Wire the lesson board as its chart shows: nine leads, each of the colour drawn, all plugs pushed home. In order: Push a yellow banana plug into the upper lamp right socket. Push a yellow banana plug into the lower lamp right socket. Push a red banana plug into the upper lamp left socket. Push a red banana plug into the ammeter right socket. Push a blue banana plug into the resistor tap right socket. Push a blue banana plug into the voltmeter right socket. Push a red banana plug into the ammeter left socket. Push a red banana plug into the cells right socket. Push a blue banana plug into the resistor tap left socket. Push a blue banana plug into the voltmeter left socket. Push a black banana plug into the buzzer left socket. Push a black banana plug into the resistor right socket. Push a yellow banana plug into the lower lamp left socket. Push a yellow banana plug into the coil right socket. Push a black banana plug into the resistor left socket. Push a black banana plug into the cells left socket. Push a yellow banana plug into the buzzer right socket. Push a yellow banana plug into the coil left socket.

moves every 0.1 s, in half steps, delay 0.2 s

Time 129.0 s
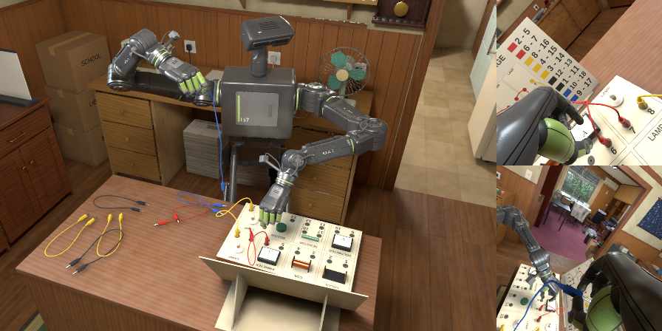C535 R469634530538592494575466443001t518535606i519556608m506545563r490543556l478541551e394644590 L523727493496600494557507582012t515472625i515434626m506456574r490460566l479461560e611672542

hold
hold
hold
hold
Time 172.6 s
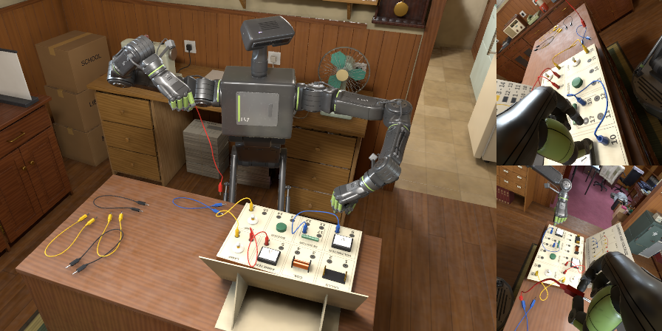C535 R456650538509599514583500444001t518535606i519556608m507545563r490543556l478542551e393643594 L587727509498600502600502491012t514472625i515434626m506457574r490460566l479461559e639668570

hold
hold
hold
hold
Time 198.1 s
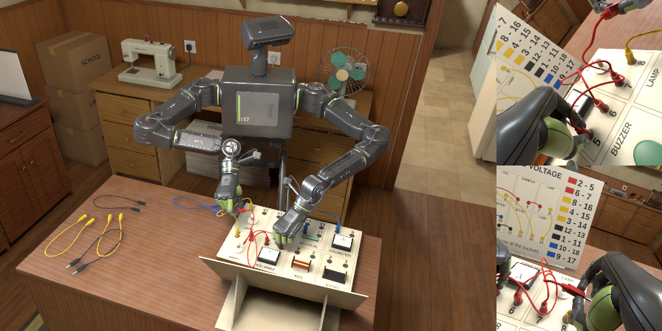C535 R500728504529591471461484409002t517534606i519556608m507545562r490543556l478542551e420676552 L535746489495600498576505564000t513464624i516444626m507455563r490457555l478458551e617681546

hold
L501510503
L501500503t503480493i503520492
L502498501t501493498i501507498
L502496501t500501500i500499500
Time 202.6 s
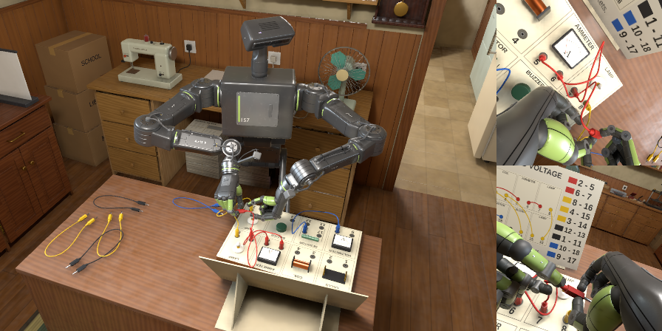C535 R500728503529591471461484409002t517533607i519556607m507545562r490543556l478542551e420676552 L508722503409533525473407525012t515472625i515434625m506457574r490460566l478461560e608678541

L484502502
Rt502513494
hold
Lt500494500i500505500
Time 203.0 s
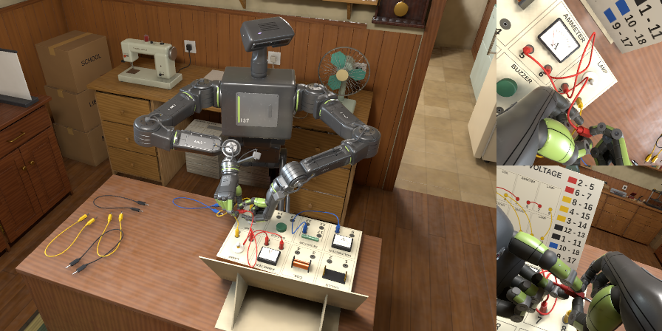C535 R499728503529591471461484409002t517534607i519556608m507545562r490543556l478542551e420676552 L504724503409533525473407525012t515472625i515434625m506457574r490460566l478461560e605677539

hold
Lt500494500i500505500
Lt500495500i501505500
Lt500495500i501505500
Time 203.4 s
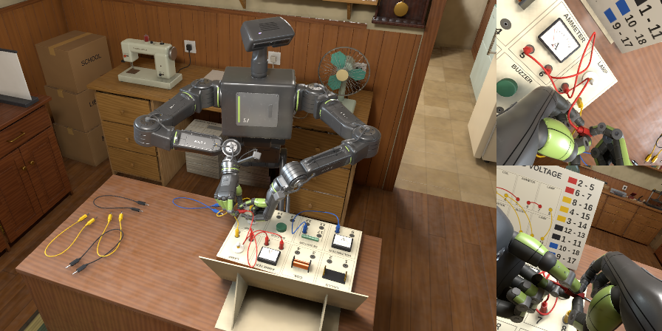C535 R500728503529591471461484409002t517534607i519556608m507545562r490543556l478542551e420676552 L504724503409533525473407525004t515466625i515438626m506456574r490460566l478461560e605677539

Lt500500499i501506500
Lt501493498i501506498
Lt501483495i502515495m500500498r500499498l501499498
Lt502475491i503522490m500500497r500500497
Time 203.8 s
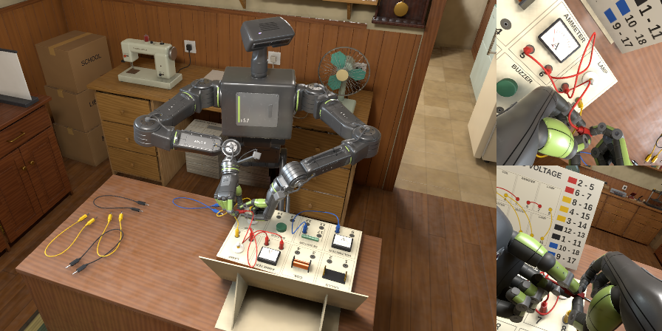C535 R499728503529591471461484409002t517534607i519556607m507545562r490543556l478542551e420676552 L504724503409533525473407525002t515466625i516442626m506456574r490460566l478461560e605677539

Lt503474490i504523490m500500497r500500497l501500497
Lm500500497r500500497l500500497
Rt500513492i502489493 Lt503476490m500500497r500500497
Lm500500497r500500497l500499498
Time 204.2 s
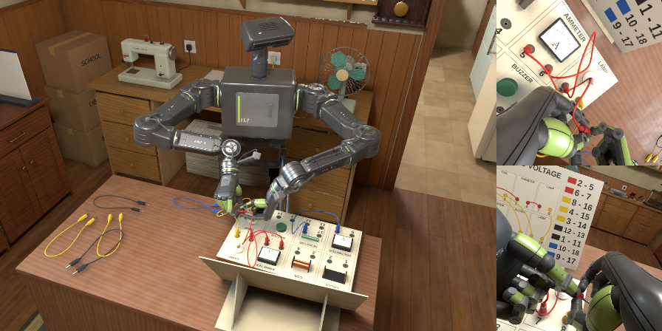C535 R500728504529591471461484409002t518533608i519555607m507545562r490543556l478542551e420676552 L504724503409533525473407525000t513463624i518442626m506456570r490460563l479461556e605677539

Lm500500497r500500497l501499498
hold
Lm500500497r500499497l500499498
hold
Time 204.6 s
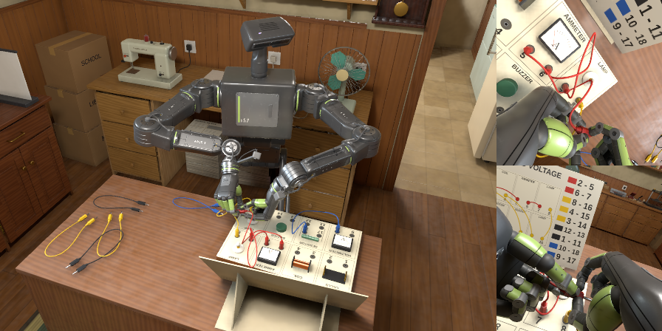C535 R499728503529591471461484409001t517534607i522555607m507545562r490543556l478542551e420676552 L504724503409533525473407525000t512463624i516442626m506456567r490460559l479460553e605677539

Lm500500497l500499498
Lm500499498r499499499l500499499
Rt501510495i498491495
Rt500503499i499497499
Rt500499500i501501500 Lr500498499
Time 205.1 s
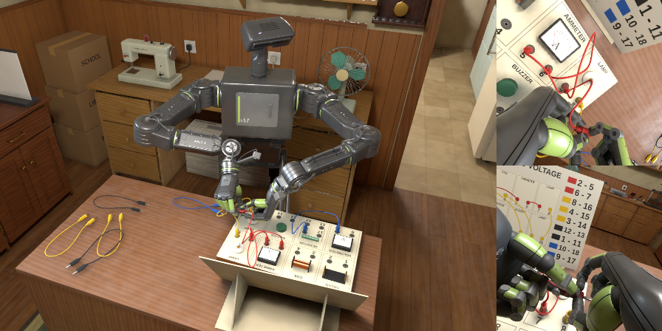C535 R499728503529591471461484409001t517534607i522555607m507545562r490543556l478542551e420676552 L504724503409533524473407525000t513463624i516442626m506455563r490459557l478458551e605677539

Rt500497501i503503500
Rt500495500i501505500
Rt500493500i499509501m500499505r500499502l500498504
Rt500494500m500498507r500498506l500499503
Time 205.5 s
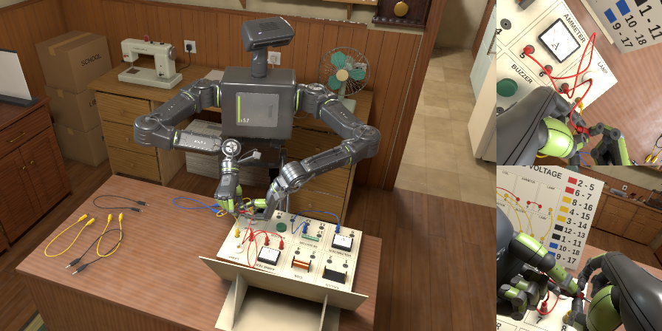C535 R500728504529591471461484409005t517531608i522558607m507545562r490543556l478542551e420676552 L504724503409533525473407525000t513463624i516442626m506455563r490457556l478458551e605677539

Rt500499499i497504501m500499508r500500505l501498505
Rt500502499m500500506r500500502l501499503
Ri498501500m500500505r500500502
R496498505i498500500r500500502l500500502
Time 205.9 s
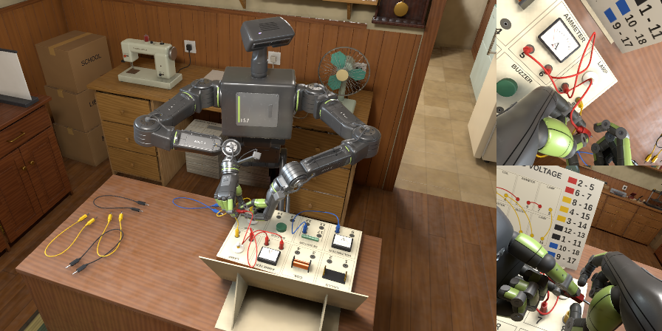C535 R500728503529591471461484409014t517526607i520566608m507543570r490542561l478539555e420676552 L504724503409533525473407525000t512463624i516442626m506455563r490457556l478458551e605677539

R476494511r500500502
R456492520500496500500r500500502l500500502e456492531 L504496500
R454492526499480502500e436482546 L522490494499504497500
R464496528500462504500l501500502 L543486486497512492500
